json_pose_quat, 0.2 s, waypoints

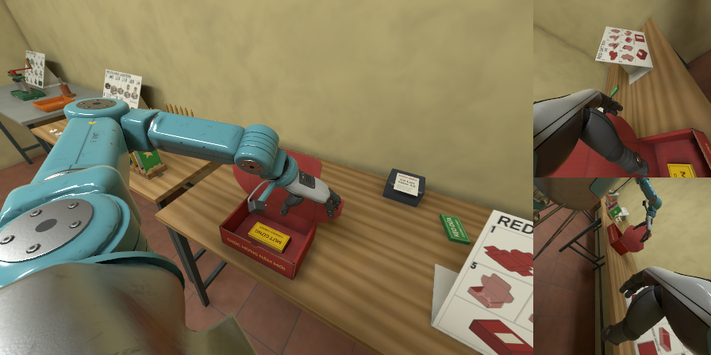R 330 -292 125, 33 15 -93, 24 94 23, 70, tips 15 4 124, 21 89 126, 4 89 125. L 423 290 212, 20 17 -96, -75 66 -4, 96, tips 15 9 124, 21 -103 125, 4 -103 125. Base. Head 51 38. Camera 122 68 597, 49 62 -61, 78 -62 0
{"right": {"position": [0.330, -0.292, 0.125], "rotation": [0.155, 0.140, 0.973, 0.098], "gripper": 0.070, "thumb": [0.015, 0.004, 0.124], "index": [0.021, 0.089, 0.126], "middle": [0.004, 0.089, 0.125]}, "left": {"position": [0.423, 0.290, 0.212], "rotation": [0.127, -0.413, 0.901, 0.037], "gripper": 0.096, "thumb": [0.015, 0.009, 0.124], "index": [0.021, -0.103, 0.125], "middle": [0.004, -0.103, 0.125]}, "base": [0.000, 0.000, 0.000], "head": [0.898, 0.660]}

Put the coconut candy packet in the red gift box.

{"left": {"position": [0.423, 0.291, 0.212], "rotation": [0.127, -0.414, 0.901, 0.037], "thumb": [0.015, 0.008, 0.124], "index": [0.021, -0.103, 0.126]}, "base": [0.001, 0.000, -0.001], "head": [0.896, 0.662]}
